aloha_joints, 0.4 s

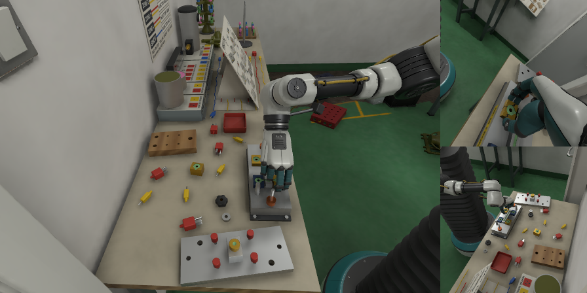R joints 13 32 79 68 -83 -75, 431 -346 56, 2 3 -100, 37 93 4, 32, tips 15 22 125, 24 69 126, 6 69 126, -10 40 66, -21 39 60. Torso joints 443. Base. Camera 696 -2 550, -22 -71 -67, -94 33 -4
[0.233, 0.559, 1.382, 1.196, -1.448, -1.314, 0.34, 0.015, 0.022, 0.125, 0.024, 0.069, 0.126, 0.006, 0.069, 0.126, -0.010, 0.040, 0.066, -0.021, 0.039, 0.060, 0.443, 0.000, 0.000, 0.000]

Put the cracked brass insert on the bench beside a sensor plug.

[0.232, 0.559, 1.374, 1.198, -1.445, -1.321, 0.17, 0.017, 0.048, 0.117, 0.022, 0.058, 0.122, 0.005, 0.057, 0.121, -0.010, 0.040, 0.061, -0.020, 0.039, 0.056, 0.443, 0.000, 0.000, 0.000]
